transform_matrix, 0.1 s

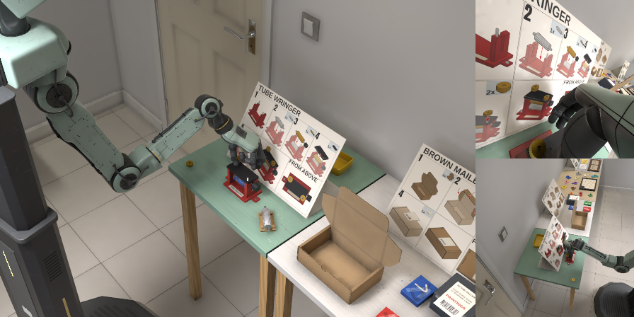R 607 -220 105, 0 0 -100, 44 -90 0, 42, tips 14 23 149, 30 84 150, 8 85 150, -13 49 80. Base. Camera -603 -1173 1479, 58 48 -66, 63 -78 0
matrix: 0.898 0.440 0.001 0.607 0.440 -0.898 -0.002 -0.220 0.000 0.002 -1.000 0.105; gripper: 0.042; thumb: 0.014 0.023 0.149; index: 0.030 0.084 0.150; middle: 0.008 0.085 0.150; ring: -0.013 0.049 0.080
base: 0.000 0.000 0.000

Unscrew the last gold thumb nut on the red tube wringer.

matrix: 0.902 0.432 0.001 0.622 0.432 -0.902 -0.001 -0.225 0.001 0.002 -1.000 0.105; gripper: 0.036; thumb: 0.018 0.029 0.149
